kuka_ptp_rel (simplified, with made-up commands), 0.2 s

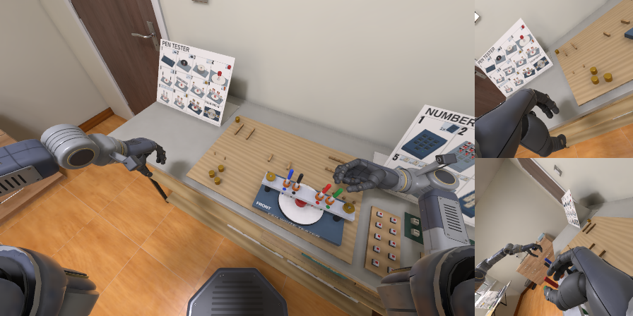R joints 87 45 -68 75 129 -106 3, 349 -286 179, -49 87 -4, 87 49 -2, 18, tips 15 30 124, 24 64 125, 6 63 126, -10 41 65, -22 39 59. L joints 80 99 -101 117 80 -40 21, 439 261 128, 0 0 -100, -93 38 0, 38, tips 15 -20 125, 24 -74 125, 6 -73 125, -10 -40 66, -21 -39 59. Torso joints 539. Base. Head 0 52. Camera 108 -1 593, 62 0 -79, 0 -100 0

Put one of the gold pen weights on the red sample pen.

R: PTP_REL {A1 -0.87, A2 4.41, A3 0.88, A4 5.50, A5 -4.30, A6 4.62, A7 -1.49}
R: GRIP(17.7)
L: PTP_REL {A1 -0.04, A2 0.07, A3 0.08, A4 0.00, A5 0.08, A6 -0.06, A7 0.03}
L: GRIP(38.6)
